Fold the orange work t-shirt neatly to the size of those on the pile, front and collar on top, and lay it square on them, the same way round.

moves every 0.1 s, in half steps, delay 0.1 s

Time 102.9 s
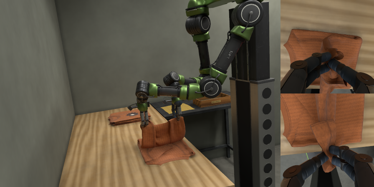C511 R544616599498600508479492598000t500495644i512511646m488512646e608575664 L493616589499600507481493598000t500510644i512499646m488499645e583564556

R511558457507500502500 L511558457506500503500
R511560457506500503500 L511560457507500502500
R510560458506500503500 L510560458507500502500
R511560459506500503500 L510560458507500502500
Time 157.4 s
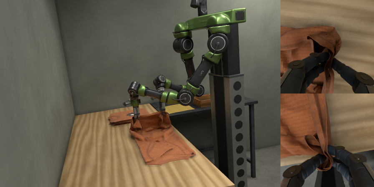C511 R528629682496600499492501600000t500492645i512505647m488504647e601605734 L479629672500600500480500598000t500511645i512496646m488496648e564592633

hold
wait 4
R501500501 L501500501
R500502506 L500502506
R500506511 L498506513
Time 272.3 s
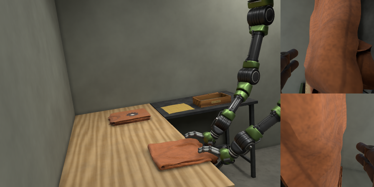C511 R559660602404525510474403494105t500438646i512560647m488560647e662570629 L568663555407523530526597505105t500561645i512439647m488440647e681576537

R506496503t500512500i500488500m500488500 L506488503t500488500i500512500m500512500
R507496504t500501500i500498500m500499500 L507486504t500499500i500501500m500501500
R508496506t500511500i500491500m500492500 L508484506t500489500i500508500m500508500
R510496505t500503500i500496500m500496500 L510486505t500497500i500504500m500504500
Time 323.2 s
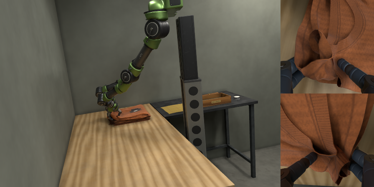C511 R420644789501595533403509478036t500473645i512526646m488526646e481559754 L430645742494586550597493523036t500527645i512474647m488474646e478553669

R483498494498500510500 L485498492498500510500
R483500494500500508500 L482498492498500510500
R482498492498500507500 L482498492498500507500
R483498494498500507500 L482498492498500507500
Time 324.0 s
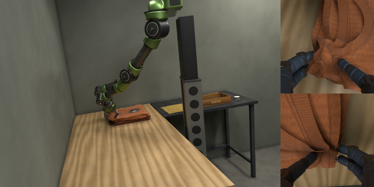C511 R413644788492595531403499478036t500473645i512526646m488526646e480558754 L423645741486586548597503523036t500527646i512474647m488474646e476552669

R483496494498500507500 L483496494500500508500
R485498495498500507500 L485498492498500507500
R485496495498500507500 L485498492498500507500
R485496495498500507500 L486496494498500507500
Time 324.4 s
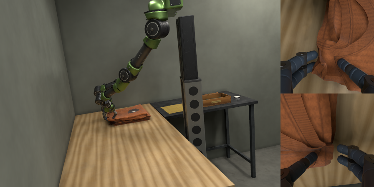C511 R410644787488595530403494478037t500473645i512526646m488526646e479557754 L420645740483586548597507523036t500528646i512474647m488474646e475550670

R485496495 L486496494498500507500t500498500
R490498495498500504500 L489496494
R493498496 L493496496
hold
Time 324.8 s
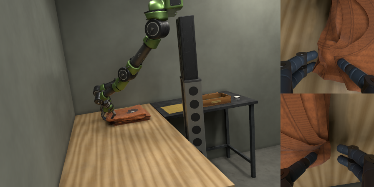C511 R407644787485595529403491478037t500473645i512526646m488526646e477556754 L417644740480586547597510523036t500528646i512474647m488474646e473548670

hold
Rt500501500
Lt500498499
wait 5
Lt500499500
Rt500491500i500508500m500508500 Lt500509500i500492499m500491500
Rt500480500i500517500m500517500 L502496496t500520500i500483500m500483500
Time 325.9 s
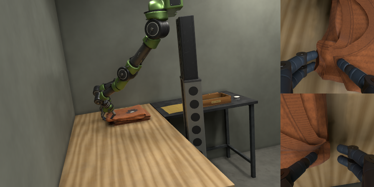C511 R407644787485595529403491478036t500473645i512526646m488526646e477555754 L416645740480586547597510523035t500527645i512474647m488474646e472547671

R501496499t500471499i500524500m500524500 L502496496500500503500t500531499i500476500m500476500
R500496497501500501500t500479499i500520500m500520500 L502496496t500530498i500480500m500480500
R500496497t500486499 L502498496500500503500t500523497
R500494497500498503500t500493500 L502496496498500504500t500514497
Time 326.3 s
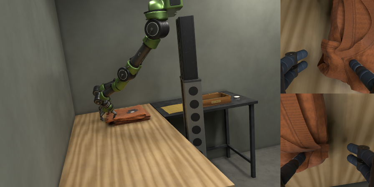C511 R406644787485595529403491478084t500447645i512548647m488548647e477555754 L416644739479586547597511523085t500555645i512452647m488452647e473548670

R499494499498498504500t500496500 L499494496t500506499
R497492497498500504500 L499494496500500506500t500501500
R497492497500500506500t500501500 L496492496500500506500t500497501
R497490497500500506500t500503500 L496492496500500506500t500494501
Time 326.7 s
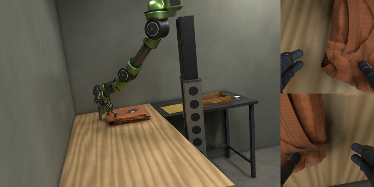C511 R405643787483594528403489477095t500441645i512553647m488553647e478556754 L415644739477586546596513523102t500567643i512447647m488447646e474550670

R499490496500500506500t500504500 L496490496498500504500t500492502
R499486496498500507500t500504500 L496488496498500504500t500492502
R499486496498500507500 L496486496500500506500t500493501
R499482499498500507500 L496484496500500506500t500495501
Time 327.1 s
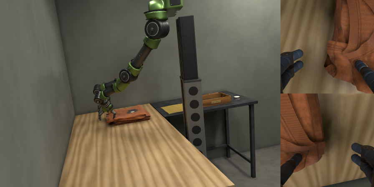C511 R404642786479594528404485478091t500444645i512553647m488553647e480558754 L414643739475585546596516523095t500559645i512447647m488447646e476551668

R499480499498500507500 L495482494500500506500
R497474497498500510500 L493476496498500504500
R499472499497500511500 L494472497498500504500t500499500
R501470499498500513500 L499470499498500504500
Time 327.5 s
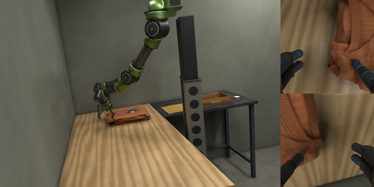C511 R404639786475593527404481478090t500446645i512553647m488553647e484560753 L412640738472585545595519523090t500555646i512447647m488447646e478554667

R506466500498500513500 L506466497500500506500
R513462502498500513500 L511460500
R518458505497500514500 L518456502501500504500
R524454508495500515500 L525450507501500504500
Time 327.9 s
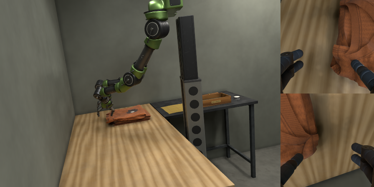C511 R404633786468591525406473478090t500446645i512553647m488553647e490564753 L412634738470584545595522522089t500554646i512447647m488447646e483558665

R531452512495500515500 L534448507503500506500
R536450515497500517500 L539446510503500506500
R540450517497500517500 L542446510503500506500
R543450517497500517500 L543446511503502506500
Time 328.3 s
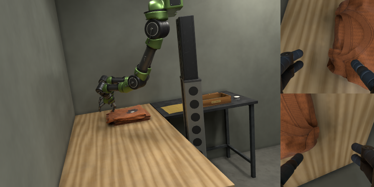C511 R408625789459588523409463479090t500446645i512553647m488553647e500569753 L417625740467583545594525523089t500554646i512447647m488447646e490563662

R543450517497500517500 L545448510503502506500
R545454516495500515500 L545452510503502506500
R546456514495500515500 L549454512503502506500
R548458516495500515500 L550456513503502506500
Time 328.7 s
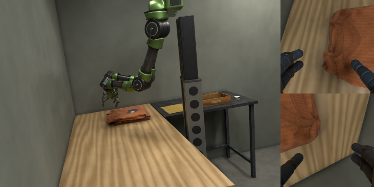C511 R416616792450584520414454480090t500446645i512553647m488553647e510573752 L425616742465581547593528522089t500554646i512447647m488447646e497567660

R552460517497498517500 L556458513503500506500
R556460519497498517500 L559460513503500506500
R560462520497500517500 L565460516504502507500
R562462519494500517500 L567460516504502507500
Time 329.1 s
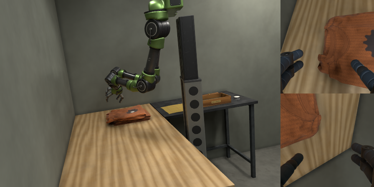C511 R425609795442579517419445481090t500446645i512553647m488553647e521575751 L434609745462579548592531522089t500554646i512447647m488447646e504570657

R566462521494500517500 L572462518504502507500
R570462519494498517500 L576464517503502506500
R570464519495498515500 L576466517504502504500
R567468519497498514500 L572468515504502504500
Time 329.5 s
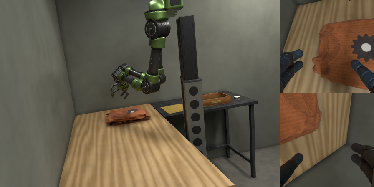C511 R436602799434573514425436483090t500446645i512553647m488553647e531576747 L447602748459576550591535522089t500554646i512447647m488447646e511572655

R560474518497500511500 L565474514504502504500
R552478515497500511500 L553478513503502506500
R538484511 L542484510
R527488505500500506500 L528488507
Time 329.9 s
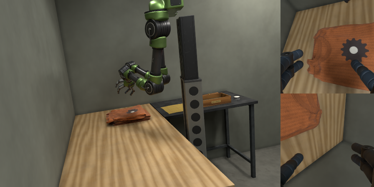C511 R447597803428568512431430484090t500446645i512553647m488553647e538576743 L458597751457574552590537522089t500554646i512447647m488447646e516574653

R514492503500500503500 L518492502501500501500
R508496500
hold
hold
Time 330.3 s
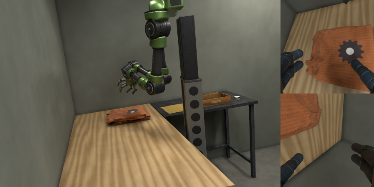C511 R450595804426566511433428484090t500446645i512553647m488553647e539576741 L462595753456573552590538522089t500554646i512447647m488447646e518574652

hold
R504502496 L503504497
R509508495500500497500 L506510497500500497500
R514518492502500493500 L512522495
R520528489505500490500 L516532493499500496500
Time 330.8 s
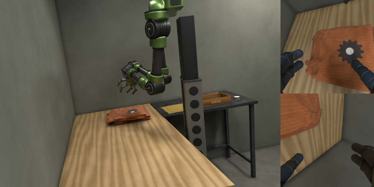C511 R450596804426567511432428484090t500446645i512553647m488553647e540576741 L462596753457573552590538522089t500554646i512447647m488447646e518574652

R525540485505502487500 L520546492497500494500
R530548483505502485500 L522556491497498491500
R535558481505502482500 L526566490497498491500
R537564481506502480500 L527574488497498491500
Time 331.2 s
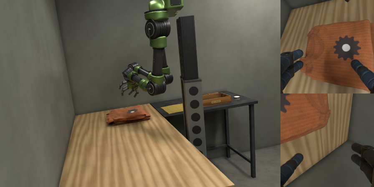C511 R454603802432572513427434483090t500446645i512553647m488553647e543576738 L465604752459576551591535521089t500554646i512447647m488447646e519575650

R535568481508502479500 L527574488496498493500
R530568483508500479500 L524574491495498491500
R525566485506500480500 L523570492495498491500
R522564488505500482500 L519568494496498493500
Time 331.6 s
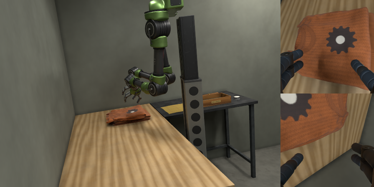C511 R460615799441579517419444481090t500446645i512553647m488553647e547575736 L470617750463579549593530522089t500554646i512447647m488447646e522575647

R514562492506502483500 L512564495497498494500
R510560493506500483500 L507562496497498494500
R504556496505500485500 L503556497497498494500
R502554496503500486500 L503552497496500496500
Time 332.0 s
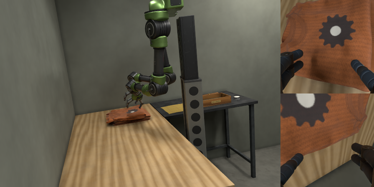C511 R463627798450584520413454480090t500446645i512553647m488553647e548575736 L472630749465582546594527523089t500554646i512447647m488447646e522575647

R500548497502500487500 L501546499
R499542496503500489500 L501540499497500497500
R499532499503500492500 L501530499
R499526499502500493500 L501522499499498499500
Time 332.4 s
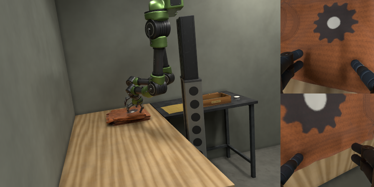C511 R463636797458588522410462479090t500446645i512553647m488553647e546576739 L472639749467583544594525522089t500554646i512447647m488447646e520575649

R500518497 L501516499
R500512497 L503510497
Rt500500501
hold
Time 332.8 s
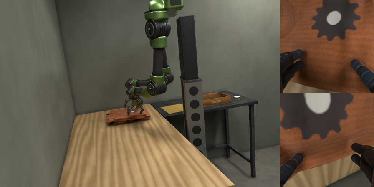C511 R463640797461589522409465479090t500446645i512553647m488553647e544576740 L472642749468584544594524523089t500554646i512447647m488447646e520575650

R501500499500500500500 Lt500501500
hold
hold
hold
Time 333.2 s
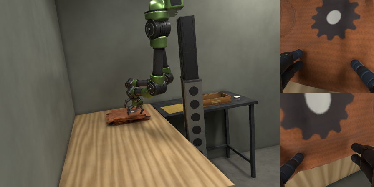C511 R463640797461589523408466479089t500446646i512553647m488553647e544576740 L472642749468584544594524523089t500554646i512447647m488447646e520575650

L501500499
hold
hold
hold
Rt500499499 Lt500502500
hold
hold
hold
hold
hold
hold
Rt500499501
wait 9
R501504499 L501502499
R501506499 L501506499t500501499
R501508499t500499499 L501508499
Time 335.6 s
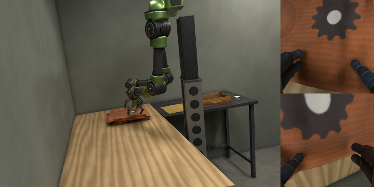C511 R463641797461589523408466479090t500446646i512553647m488553647e544576740 L472642749468584544594524523090t500554646i512447647m488447646e520575650

R501510499 L501508499
hold
hold
Lt500502501
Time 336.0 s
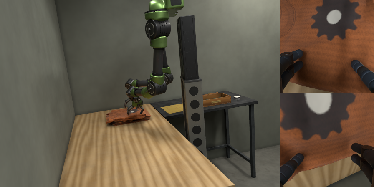C511 R463641797462590523408466479089t500447645i512553647m488553647e544576740 L472643749468584544594524523089t500554645i512447647m488447646e520574650

hold
Rt500497501
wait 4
Rt500497500
hold
hold
R500506500t500496500 Lt500502500
R501502499 L501502499
L504502499
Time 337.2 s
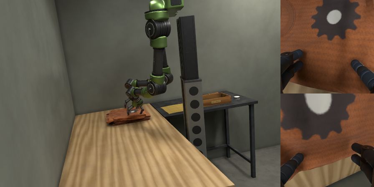C511 R463641797462590523408467479089t500446646i512553647m488553647e543576740 L472643749468584544594523523089t500554646i512447647m488447646e520575650

R503502500 L504500499
R506502500 L507502499
R508502500 L508502500
R511502500 L511502500
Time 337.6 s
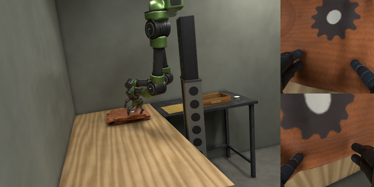C511 R463641797462589523408466479090t500446646i512553647m488553647e544576740 L472642749468584544594524523089t500554646i512447647m488447646e520575650

R514502500 L514502500t500503500
R514502500 L514502500
R514502500 L513502502t500505499
hold
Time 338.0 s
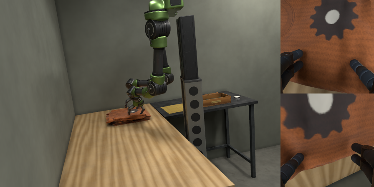C511 R465641797461589523409466479089t500447646i512553647m488553647e545576739 L474642749468584544594524523087t500552646i512447647m488447646e520575649

R508504500
Rt500495499 Lt500506499
L504502499
hold
Rt500494499
hold
Lt500505500
R504502499t500494499
hold
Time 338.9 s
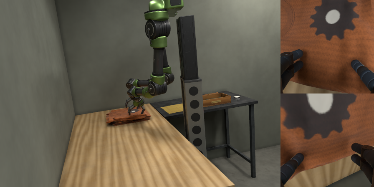C511 R465641798461589523409466479090t500446645i512553647m488553647e545576739 L474642750468584544594524523090t500554646i512447647m488447646e521575649

Rt500494499
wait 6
Rt500495500
hold
hold
hold
hold
hold
Lt500505499
hold
hold
hold
Lt500504499
hold
hold
hold
hold
Lt500504500
hold
hold
R506500500 L504498499
R506496500500500503500 L504494499499502501500
R506486500498500504500t500496499 L503486500
R504478499498500507500 L504478502
